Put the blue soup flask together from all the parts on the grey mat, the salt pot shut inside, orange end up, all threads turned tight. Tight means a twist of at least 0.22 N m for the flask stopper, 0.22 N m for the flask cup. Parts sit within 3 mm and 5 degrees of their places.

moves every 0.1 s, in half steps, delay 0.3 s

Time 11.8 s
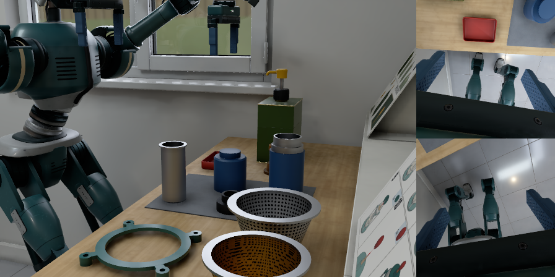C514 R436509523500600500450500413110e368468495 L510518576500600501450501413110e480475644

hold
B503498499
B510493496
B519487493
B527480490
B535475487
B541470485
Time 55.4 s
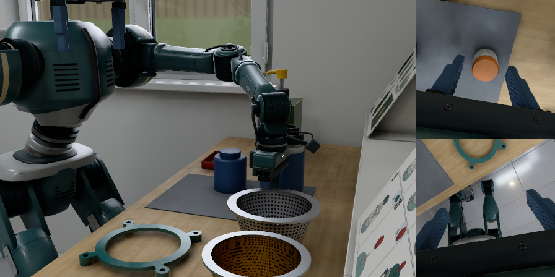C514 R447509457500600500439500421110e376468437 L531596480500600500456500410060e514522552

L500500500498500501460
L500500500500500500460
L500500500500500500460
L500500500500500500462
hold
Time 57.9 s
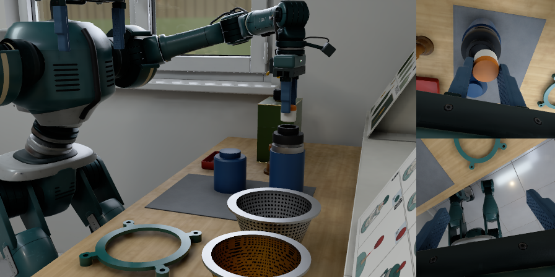C514 R447509457500600500439500421110e376469437 L545549512500600499456499410035e520500583

hold
L500508497
L500518497
L499522498
L500520500
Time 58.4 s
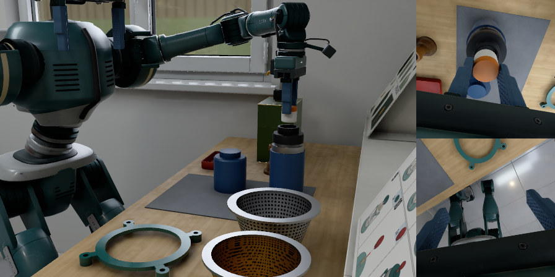C514 R447509457500600500439500421110e376469438 L546549514500600500456500410035e520500585

L500516500
L500514500
L500512500
L500510500
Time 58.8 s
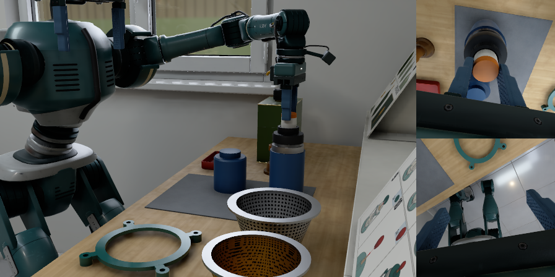C514 R447509457500600500439500421110e376469438 L546553513500600500456500410035e520502584

hold
hold
L500500500500500500539
L500498500
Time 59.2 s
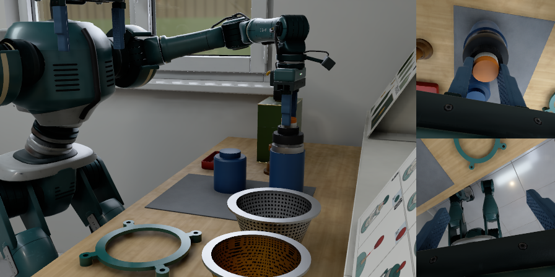C514 R447509457500600500439500421110e376469438 L546556513500600500456500410035e521503585

L500494500
L500488500500498500500
L496480501500482500500
L486474505500460500500
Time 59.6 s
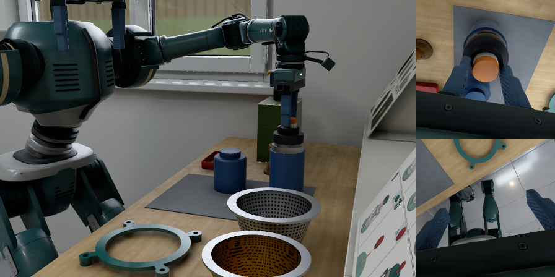C514 R447509457500600500439500421110e376469438 L546556513500600500456500410048e521503585

L467476516500434500500
L448484525500414500500e495480536
L439502529500406500500e495484542
L436520532501404502500e496494541
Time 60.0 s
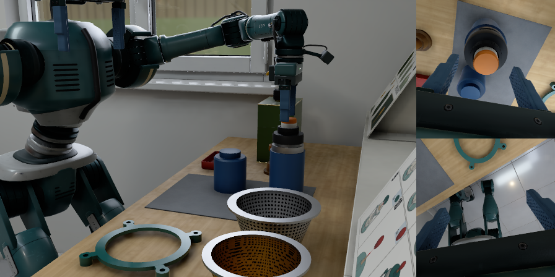C514 R447509457500600500439500421110e376469438 L544552514500600500471500404074e520501586

L441534528501404502500e497502535
L444544526500402500500e497504532
L448548525500402500500e498506527
L450550524498404501500e498508524
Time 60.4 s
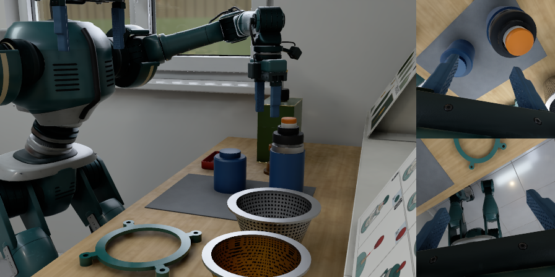C514 R447509457500600500439500421110e376468437 L533551519501600500530500405074e519498594

L455548520498406501500e499510518
L459542519498412501500e499506511
L468532514500432500500e500506510
L480520510500456500500e501506504
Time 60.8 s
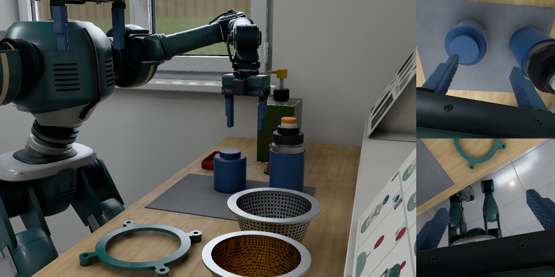C514 R447509457500600500439500421110e376469437 L521561525501600501586500450074e519500601

L489512506501478502500
hold
hold
hold
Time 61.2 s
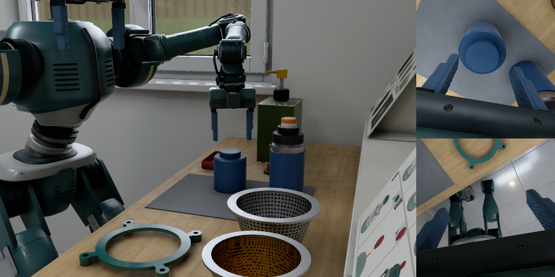C514 R447509457500600500439500421110e376468437 L513569529500600500600499505074e519501603

L499518496
L497536492
L496540495
L499534498
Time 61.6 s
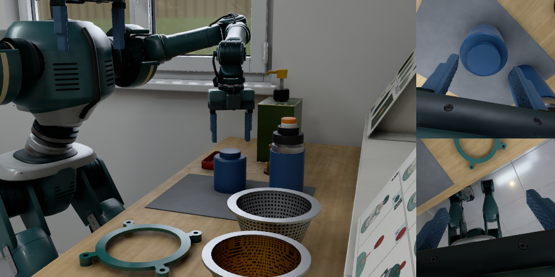C514 R447509457500600500439500421110e376468437 L512570529500600501599500511074e519501603

L500522500
hold
hold
hold
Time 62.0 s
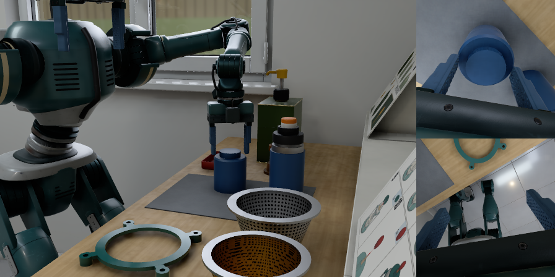C514 R447509457500600500439500421110e376468437 L512579528500600501599500511074e520504601

L500498500500500500460
L500500500500500500460
L500500500500500500460
L500500500500500500460
L500500500500500500460
L500500500500500500490
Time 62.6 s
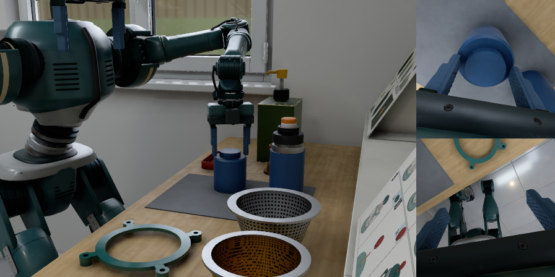C514 R447509457500600500439500421110e376468437 L512579528500600501599500511065e520505600

L500490500500490500490
L500474500500470500490
L502452499500446500500
L505428496500422500500e491464507
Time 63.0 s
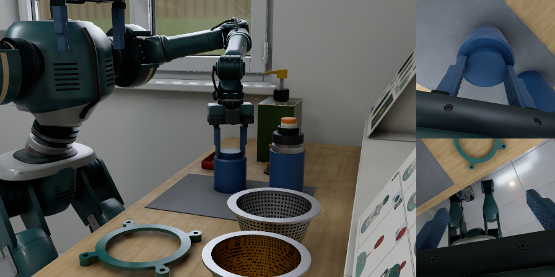C514 R447509457500600500439500421110e376468437 L512579528500600501599500511053e520505600

L509414495500408500500e486454505
L514410495500402500500e487458503
L517412492500402500500e487462500
L521414491501402502500e486460495
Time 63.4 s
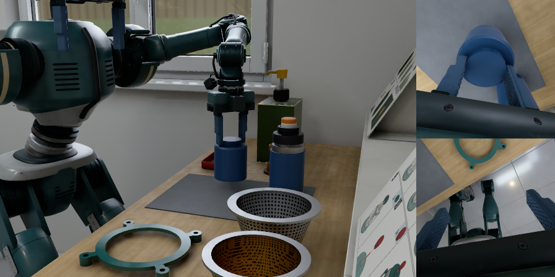C514 R447509457500600500439500421110e376468437 L512569528500600501587500549053e519500602

L524414489501402502500e485458491
L527416486500404500500e485458487
L533420484500404500500e484460482
L544426481500404500500e484462472
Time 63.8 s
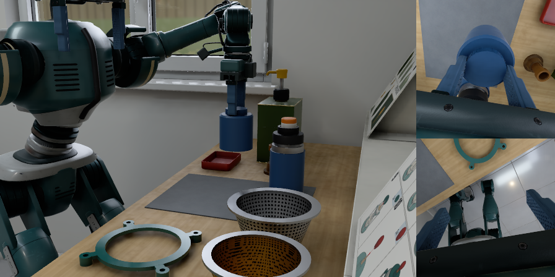C514 R447509457500600500439500421110e376469437 L516549526499600500530500596053e516491602

L554440476500402500500e486466463
L568458470500402500500
L574478468502404499500
L571498468502406499500
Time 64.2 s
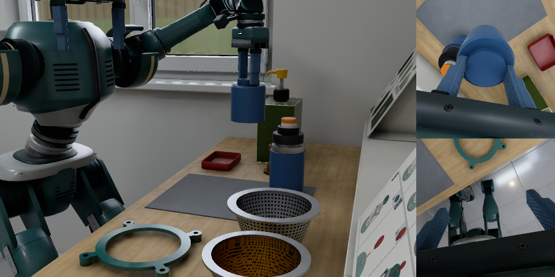C514 R447509457500600500439500421110e376469437 L524531523499600500457500590053e512482597

L560508474500422497500
L544510481499446498500
L524508489499468498500
L509506495
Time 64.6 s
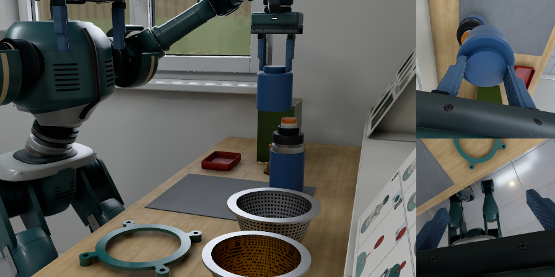C514 R447509457500600500439500421110e376468437 L539525516499600500407499537053e511479585

L502502499500498500500
hold
hold
L501516502
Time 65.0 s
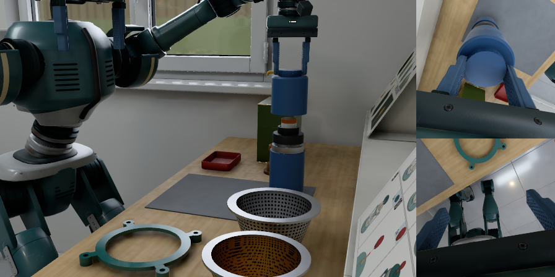C514 R447509457500600500439500421110e376468437 L546527513500600500400500510053e511480580

L502536503
L501548502
L500550500
L500546500
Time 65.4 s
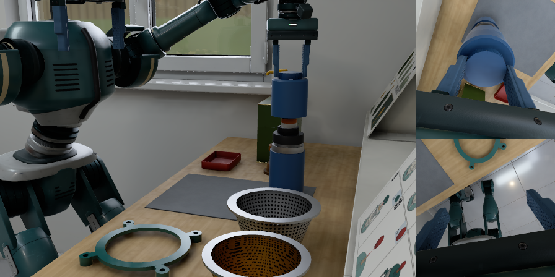C514 R447509457500600500439500421110e376468437 L546530513500600500400500510053e512480580

L500544500
L500538500
L502532499
L500526500
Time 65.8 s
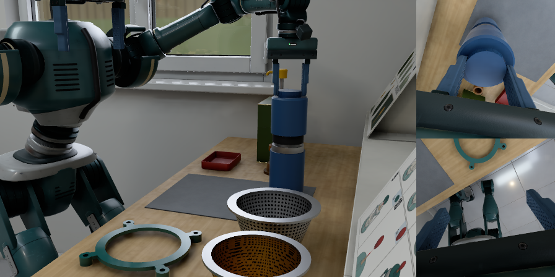C514 R447509457500600500439500421110e376468437 L546540514500600500400500510053e514484582

L500522500500502500500e502502499
L501516502501516502500
L501512502501536502500
L501514502501566502500
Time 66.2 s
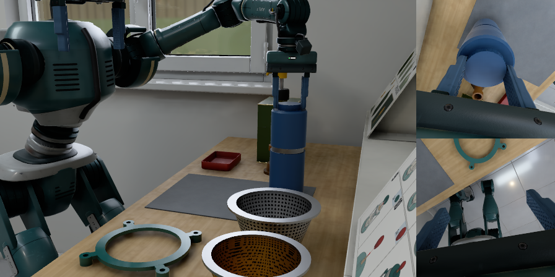C514 R447509457500600500439500421110e376468437 L546547513500600500401500510053e515487582

L501514502501592502500
L501514502501604502500
L502514503500606500500
L502514503500606500500
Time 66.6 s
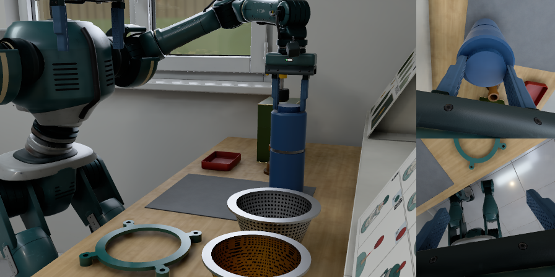C514 R447509457500600500439500421110e376468437 L546548513499600500407499537053e516488582

L503514500500606500500e506514501
L504514502498606501500e504512502
L504514502498606501500
L503514500498606501500
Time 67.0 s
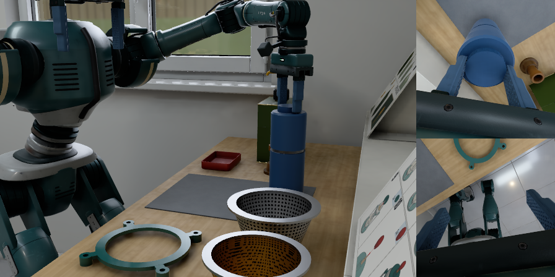C514 R447509457500600500439500421110e376468437 L546548513499600501471499596053e517491583

L503516500498606501500
L501516502498606501500
L503516500498606501500
L503516500500606503500
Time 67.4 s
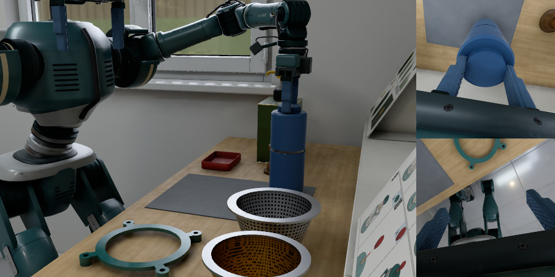C514 R447509457500600500439500421110e376469437 L546548513499600501540499592053e518493583

L504516502500606503500e504510502
L501516502500606503500
L501516502500608503500
L501516502500606503500
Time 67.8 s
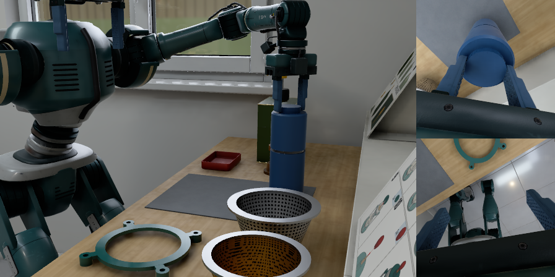C514 R447508457500600500439500421110e376469438 L546548513500600501597500526053e519496583

L503516500500604503500
L501516502500606503500
L501516502501608504500e501510502
L501516502501606504500
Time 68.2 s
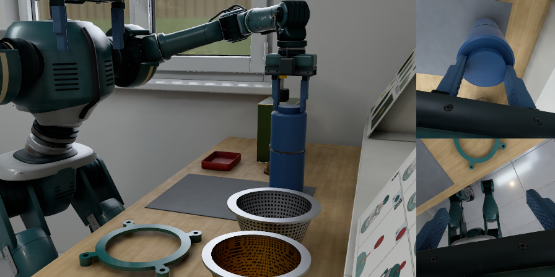C514 R447509457500600500439500421110e376468437 L546548513500600501586500448053e519498583

L501516502501606504500
L501516502501606504500
L501516502501606502500
L501516502501606502500
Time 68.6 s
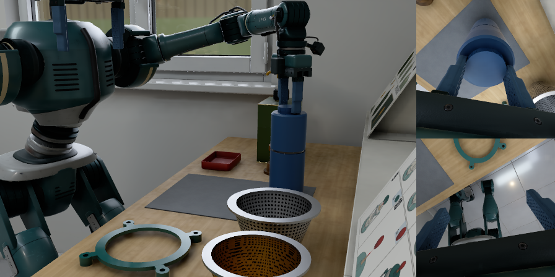C514 R447509457500600500439500421110e376469437 L546548513500600500531500405053e520499584

L502516503501600502500e503508498
L501512502501578502500e500502500
L501508502500552500500
L501508502500526500500
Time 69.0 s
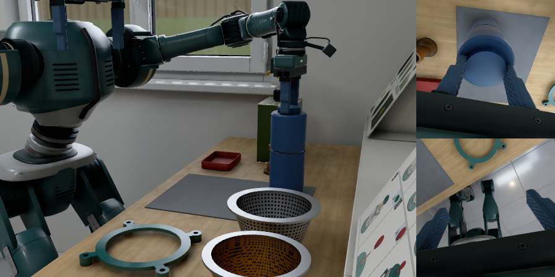C514 R447508457500600500439500421110e376468437 L546548513500600500446500416053e520502584

hold
hold
L501502502501502502511
L501498502501498502500
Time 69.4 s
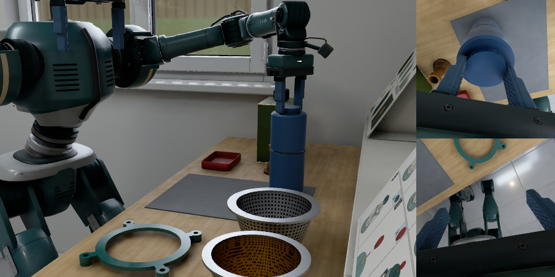C514 R447509457500600500439500421110e376469438 L546548513500600500422500438053e520502584

L500496500499484498500
L499496498499466498500
L500498497499436498500
L500500497500408500500
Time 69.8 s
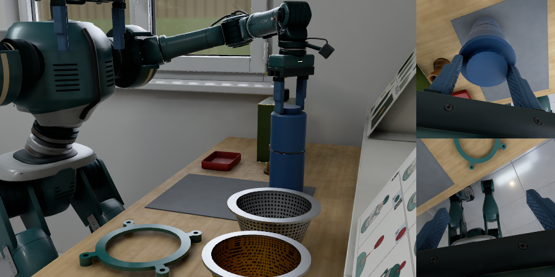C514 R447509457500600500439500421110e376469438 L546548514499600500423500436064e520502584

L500500500500396500500
L500500500500394500500e497490502
L500500500500394500500
L500500500498394501500
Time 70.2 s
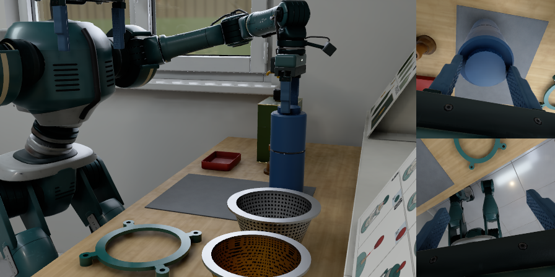C514 R447509457500600500439500421110e376469438 L546548513500600500468500405064e520501584

L500500500498394501500
L500500500500394500500e497488500
L500500500500394500500
L500500500500396500500
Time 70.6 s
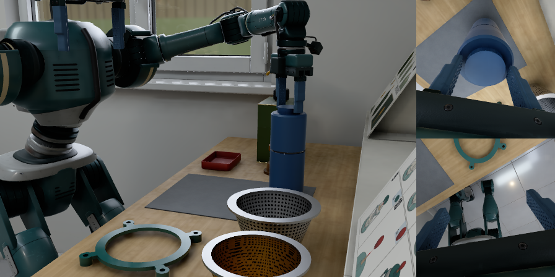C514 R447509457500600500439500421110e376469438 L546548513500600500547500412064e520499584

L500502500500394503500
L500500500498394501500
L500500500500394500500e496488501
L500500500500394500500
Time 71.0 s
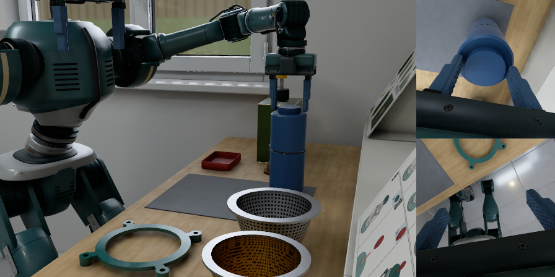C514 R447509457500600500439500421110e376468437 L546548513500600500593500463064e519497584

L500500500500394500500
L500500500500394500500
L500500500500396500500e495484496
L500500500500394500500
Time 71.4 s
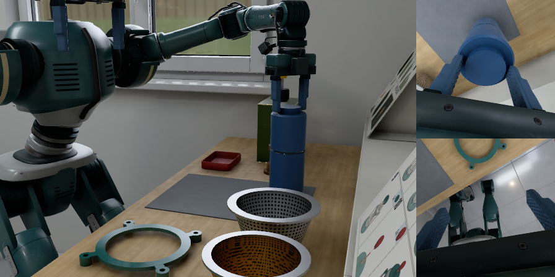C514 R447509457500600500439500421110e376468437 L546548513500600500585500552064e519495584

L499498498498394501500
L499500498500394503500
L500500500501396502500
L500500500500394500500e493484498
